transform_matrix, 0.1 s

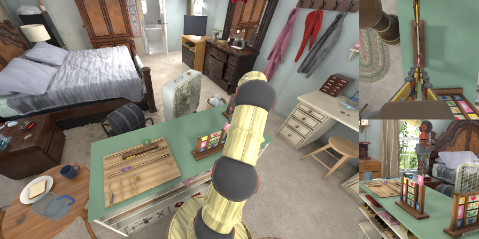R 350 -567 295, 2 6 -100, 97 -26 0, 3. Base. Camera 39 132 954, 56 -45 -69, -63 -78 0
matrix: 0.259 0.966 0.017 0.350 0.964 -0.260 0.062 -0.567 0.065 0.000 -0.998 0.295; gripper: 0.003
base: 0.000 0.000 0.000

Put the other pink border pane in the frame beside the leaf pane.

matrix: 0.260 0.966 -0.007 0.350 0.966 -0.260 0.007 -0.562 0.005 -0.008 -1.000 0.287; gripper: 0.000
